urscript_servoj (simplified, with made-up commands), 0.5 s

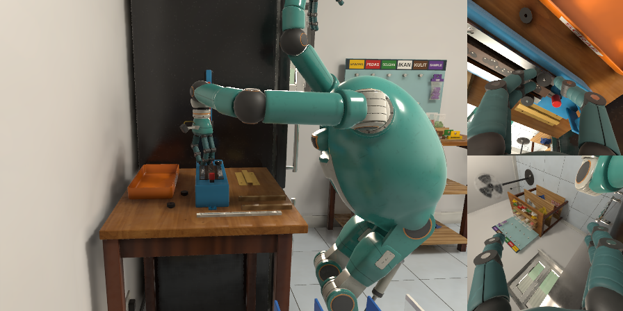R joints 160 -4 41 79 2 115 26, 119 -243 624, -49 -50 -71, 70 26 -66, 126, tips 0 -75 146, 12 74 147, -12 74 147. L joints 111 41 -69 77 -89 95 12, 571 55 99, 0 0 -100, 65 -76 0, 27, tips 0 23 145, 12 -22 147, -12 -22 146. Torso joints 393. Base. Camera 386 1253 381, 6 -97 -21, -100 -7 1
right: servoj([2.7908, -0.0720, 0.7239, 1.3785, 0.0404, 2.0074, 0.4476])
right: rq_move(0)
right: set_thumb([0.000, -0.075, 0.146])
right: set_index([0.012, 0.074, 0.147])
right: set_middle([-0.012, 0.074, 0.147])
left: servoj([1.9382, 0.7149, -1.1979, 1.3518, -1.5619, 1.6653, 0.2036])
left: rq_move(200)
left: set_thumb([0.000, 0.023, 0.145])
left: set_index([0.012, -0.022, 0.147])
left: set_middle([-0.012, -0.022, 0.146])
set_torso([0.393])
set_base([0.000, 0.000, 0.0000])

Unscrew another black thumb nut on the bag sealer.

left: servoj([1.9347, 0.7173, -1.1928, 1.3626, -1.5653, 1.6715, -0.9970])
left: set_index([0.012, -0.021, 0.147])
set_base([0.000, 0.000, -0.0003])
